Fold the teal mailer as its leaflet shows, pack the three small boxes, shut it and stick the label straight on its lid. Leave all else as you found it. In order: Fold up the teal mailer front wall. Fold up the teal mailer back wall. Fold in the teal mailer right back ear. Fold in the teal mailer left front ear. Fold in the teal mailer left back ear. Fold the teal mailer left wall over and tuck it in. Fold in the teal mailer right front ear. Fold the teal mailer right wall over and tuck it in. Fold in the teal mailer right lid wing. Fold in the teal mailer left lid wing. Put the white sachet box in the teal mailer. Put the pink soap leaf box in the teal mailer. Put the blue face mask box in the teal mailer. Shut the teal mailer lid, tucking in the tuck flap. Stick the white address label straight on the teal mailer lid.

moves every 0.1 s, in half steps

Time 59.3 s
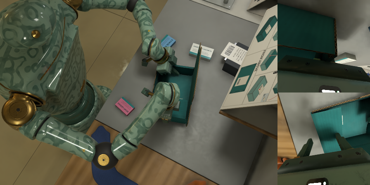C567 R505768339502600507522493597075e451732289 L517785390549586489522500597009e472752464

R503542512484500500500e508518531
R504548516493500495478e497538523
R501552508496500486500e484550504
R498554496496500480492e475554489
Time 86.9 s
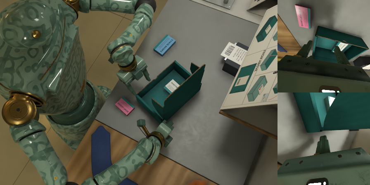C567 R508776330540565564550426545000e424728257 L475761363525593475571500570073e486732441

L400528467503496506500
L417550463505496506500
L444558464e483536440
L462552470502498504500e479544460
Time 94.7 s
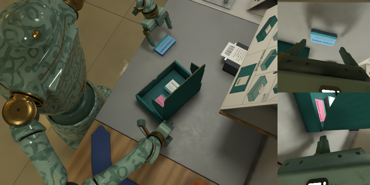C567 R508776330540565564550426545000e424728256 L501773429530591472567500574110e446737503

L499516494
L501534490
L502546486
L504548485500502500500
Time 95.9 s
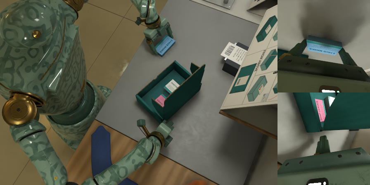C567 R508776330540565564550426545000e424728256 L503786425530591472568500574099e445746499

L500498500
L498498500500500500493
hold
hold
hold
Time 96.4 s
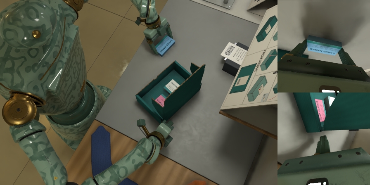C567 R507776330540565564550426545000e424728256 L503786425530591472568500574098e445746499

L494466505
L491432509
L491408509
L500406500500500500500
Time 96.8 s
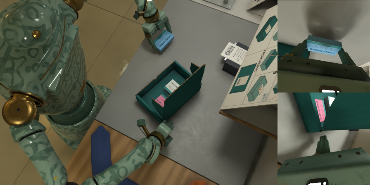C567 R507776330540565564550426545000e424728256 L501774427530591472568500574098e447739502

L529430471500502500500
L560462441500504500500
L574484427500504500500e582538408
L576492425
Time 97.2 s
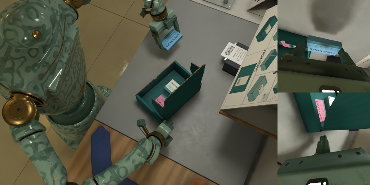C567 R508776330540566564550426545000e424728256 L512764417529592472569500572098e461742490

L576494425500502498500
L574494423500504498500
L555494417500504498500
L528496412500504498500
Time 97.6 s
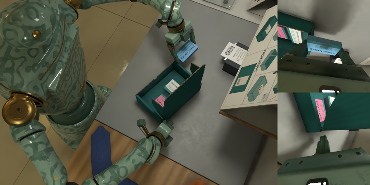C567 R508776330540566564550426545000e424728257 L526763400528592471571501570098e474743470

L482496415500504498500e523508437
L443498420500504498500
L427500422500504498500
L432502419498504500500
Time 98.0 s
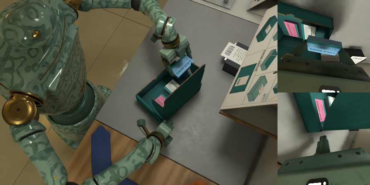C567 R507776330540566564550426545000e424728257 L518762383529591471573499568098e478744459

L458514414
L484530415500504500500e504522427
L501558439e487542443
L507578469
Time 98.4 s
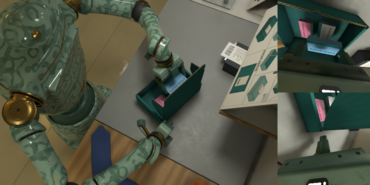C567 R508776329540565564550426545000e424728256 L513769367527592470575500567098e479749446

L507566489
L506540497
L502518500
L500506500
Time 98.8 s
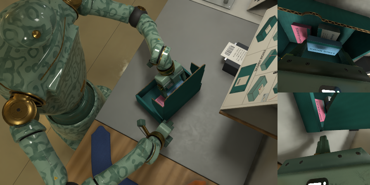C567 R508776330540565564550426545000e424728256 L514779365527591470574500567098e475754445

hold
hold
L498502502500500500511
hold
L500500500
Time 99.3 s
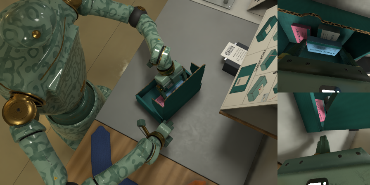C567 R508776330540565564550426545000e424728256 L514779365527591469574500567109e475755445

hold
L496484502
L491462505
L489440507
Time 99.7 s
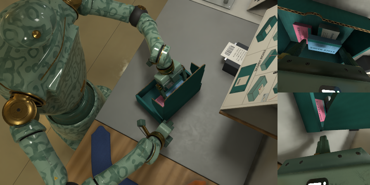C567 R508776330540565564550426545000e424728256 L513776365527591469574500567109e476753445

L485426508
L483422508
L483420508
L485426508
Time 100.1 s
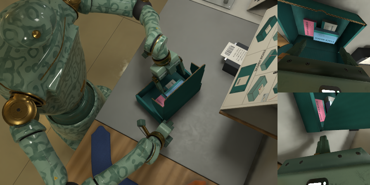C567 R508776330540565564550426545000e424728256 L510760367528591470575500567109e482743447

L487438508e516456502
L493460505
L496480500
L498496500
